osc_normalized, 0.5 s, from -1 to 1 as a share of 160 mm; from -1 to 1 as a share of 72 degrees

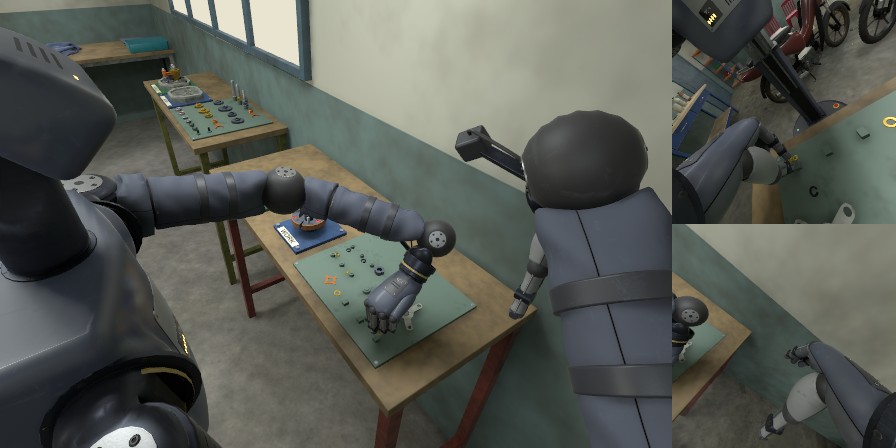R 505 -275 356, 0 0 -100, 100 0 0, 96, tips 15 -12 123, 21 106 124, 4 106 125, -13 107 122, -28 104 102. L 475 -30 45, -7 -1 -100, 100 6 -7, 0, tips 15 -39 125, 16 -56 126, 6 -44 65, -10 -41 58, -22 -41 52. Base. Camera 131 -389 672, 45 67 -60, 83 -56 0

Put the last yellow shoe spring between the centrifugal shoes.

[0.000, 0.000, 0.000, 0.000, 0.000, 0.000, -1.00, 0.000, 0.000, 0.000, 0.000, 0.000, 0.000, 0.000, 0.000, 0.000, 0.000, 0.000, 0.000, 0.000, 0.000, 0.000, 0.058, 0.520, 0.214, 0.002, -0.003, 0.074, 1.00, 0.000, 0.000, 0.000, 0.000, 0.000, 0.000, 0.000, 0.000, 0.000, 0.000, 0.000, 0.000, 0.000, 0.000, 0.000, 0.000, 0.000, 0.000]
